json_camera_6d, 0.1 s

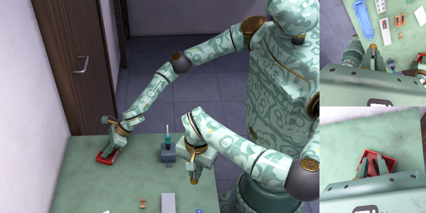R -229 189 1453, -61 72 35, -23 -58 78, 26. L 107 201 1061, 3 74 67, -87 -31 39, 11. Base. Camera 1932, -4 -75 -67
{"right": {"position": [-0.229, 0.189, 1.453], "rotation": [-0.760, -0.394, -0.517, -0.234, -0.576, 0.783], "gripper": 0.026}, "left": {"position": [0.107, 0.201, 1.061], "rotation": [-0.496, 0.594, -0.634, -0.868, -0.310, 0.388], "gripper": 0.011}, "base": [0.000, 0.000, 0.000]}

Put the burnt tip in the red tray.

{"right": {"position": [-0.227, 0.172, 1.441], "rotation": [-0.762, -0.393, -0.514, -0.232, -0.575, 0.785], "gripper": 0.026}, "left": {"position": [0.107, 0.201, 1.061], "rotation": [-0.496, 0.594, -0.634, -0.868, -0.310, 0.389], "gripper": 0.000}, "base": [0.000, 0.000, 0.000]}
